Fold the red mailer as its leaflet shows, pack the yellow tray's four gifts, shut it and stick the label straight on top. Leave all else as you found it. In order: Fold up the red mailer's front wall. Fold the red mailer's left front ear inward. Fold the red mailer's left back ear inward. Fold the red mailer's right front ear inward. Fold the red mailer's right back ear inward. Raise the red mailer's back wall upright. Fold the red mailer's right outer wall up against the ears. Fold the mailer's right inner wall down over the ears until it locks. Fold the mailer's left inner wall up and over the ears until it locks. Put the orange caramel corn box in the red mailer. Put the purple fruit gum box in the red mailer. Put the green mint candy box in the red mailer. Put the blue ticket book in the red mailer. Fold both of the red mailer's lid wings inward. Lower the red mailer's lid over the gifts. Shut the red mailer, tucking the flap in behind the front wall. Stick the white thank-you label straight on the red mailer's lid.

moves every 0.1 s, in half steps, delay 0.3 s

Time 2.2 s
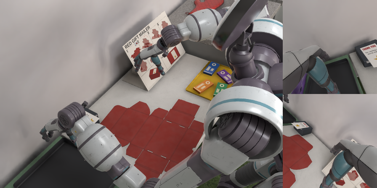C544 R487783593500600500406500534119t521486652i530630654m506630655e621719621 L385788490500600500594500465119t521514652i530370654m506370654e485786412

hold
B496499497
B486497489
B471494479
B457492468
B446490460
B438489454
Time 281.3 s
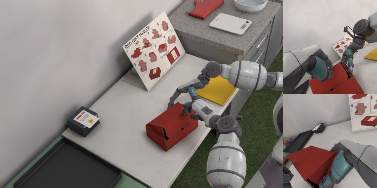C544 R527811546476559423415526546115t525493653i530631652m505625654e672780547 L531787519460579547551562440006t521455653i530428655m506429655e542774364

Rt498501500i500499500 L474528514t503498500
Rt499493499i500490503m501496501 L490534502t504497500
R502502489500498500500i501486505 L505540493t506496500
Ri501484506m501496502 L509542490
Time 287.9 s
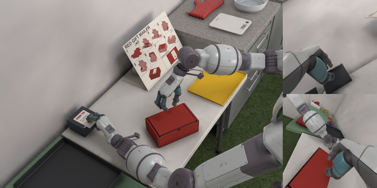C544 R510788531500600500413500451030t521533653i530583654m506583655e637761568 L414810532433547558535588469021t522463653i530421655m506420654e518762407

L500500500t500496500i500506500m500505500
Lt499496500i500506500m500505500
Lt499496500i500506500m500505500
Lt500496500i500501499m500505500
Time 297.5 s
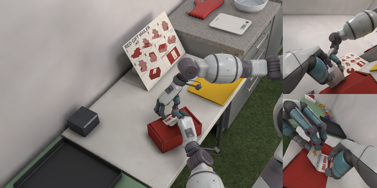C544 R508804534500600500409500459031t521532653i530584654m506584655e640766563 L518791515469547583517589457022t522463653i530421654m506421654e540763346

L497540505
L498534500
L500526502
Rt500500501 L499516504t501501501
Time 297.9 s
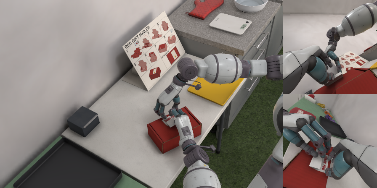C544 R508804534500600500409500459031t520532653i530584654m506584655e640766563 L515797519469546583517589457021t521463653i530421654m506421654e539766353

Lt501503501
Rt501500500 Lt501505502
Rt502500500 L498498502t501506502
L500476500t501507502
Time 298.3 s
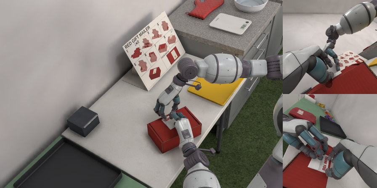C544 R508804534500600500409500458031t519533653i530584654m506584655e640766563 L515801519469547583517588456017t521459652i530421654m506421654e538767354

R502504500t502500500 L498454488498500500500t501508501
R506490489t502500500 L488444462494498499500
R511478478t502499500 L477448433491496497500
R517484465 L468458414489496496500t499498500
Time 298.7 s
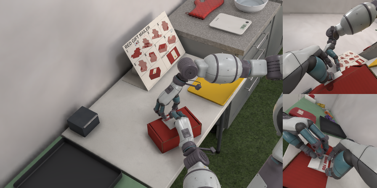C544 R508804534500600500409500458030t520533653i530584654m506584655e640766564 L515798519469547583517588456023t521464654i530421654m506421654e538766353

R518504463 L464472407489496494500t499498500
R514524473t499500500 L462478407487496494500t499497499
R505524491 L463478411487496494500t499497499
R500518498 L464478419487496496500
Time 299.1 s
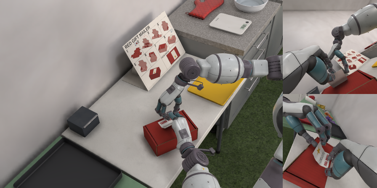C544 R511802529500600500409500458031t522532653i530584654m506584655e641766563 L510789505468553579520585451025t522467654i530421655m506421654e538759341

L470482430489496496500t500499500
Rt500501500 L474488441491496495500
R502500500 L481492457493496497500
R502474500 L488496478
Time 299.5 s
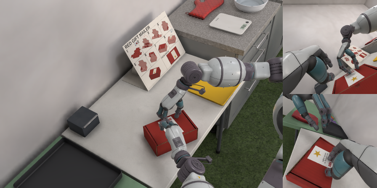C544 R511804527500600500409500458031t521532653i530584654m506583654e643768562 L503785488468561573524579444022t521464653i530421654m506421654e535742326

R513446506
R541432518
R576444530
R598456539
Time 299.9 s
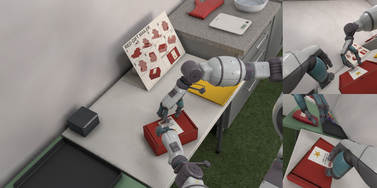C544 R512799527500600500409500458030t521533653i530584654m506584654e643767563 L500783480468564570526577442022t521463653i530421654m506421654e534732319

R604464542 L502500500
R606468543
R604472542
R600472538
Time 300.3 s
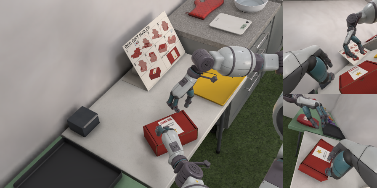C544 R527790533499600500409499459030t521533653i530584654m506584655e653764569 L500783480468564570526577442022t521463653i530421654m506421654e534732319

R589476534
R574480528
R554486521e555474511
R528492512
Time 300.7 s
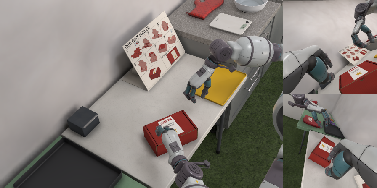C544 R547784540499600500409499458030t521533653i530584654m506584655e674756576 L500783480468564570526577442022t521463653i530421654m506421654e534732319

hold
hold
hold
hold
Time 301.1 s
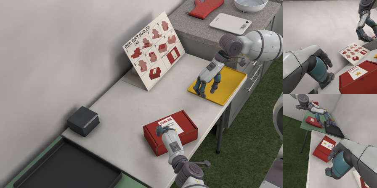C544 R556781544499600500409499458030t521533653i530584654m506584655e686750579 L500783480468564570526577442022t521463653i530421654m506421654e534732319

hold
hold
hold
hold
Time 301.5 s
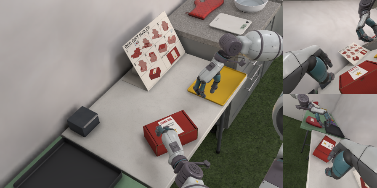C544 R556781544500600500409500458030t521533653i530584654m506584655e686750579 L500783480468564570526577442022t521463653i530421654m506421654e534732319

hold
hold
hold
hold
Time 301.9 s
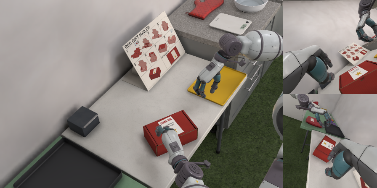C544 R556781544500600500409500458030t521533653i530584654m506584655e686750579 L500783480468564570526577442022t521463653i530421654m506421654e534732319

hold
hold
hold
hold
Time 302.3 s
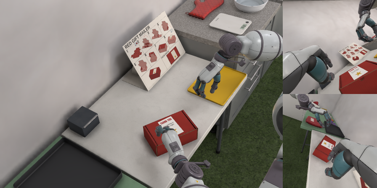C544 R556781544500600500409500458030t521533653i530584654m506584655e686750579 L500783480468564570526577442022t521463653i530421654m506421654e534732319

done
